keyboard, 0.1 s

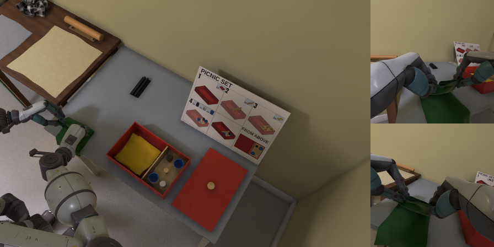R -447 1201 548, -5 88 48, 50 -39 77, 0, tips 20 47 154, 30 63 155, 5 59 154. L -538 1196 608, 72 68 -13, -50 39 -77, 0, tips 20 -45 153, 30 -60 154, 5 -57 153. Base. Camera 1287, 1 90 45, 100 -1 0

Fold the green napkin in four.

R> a2 f2 s3 i1 L> a1 f2 s3 i1 l1
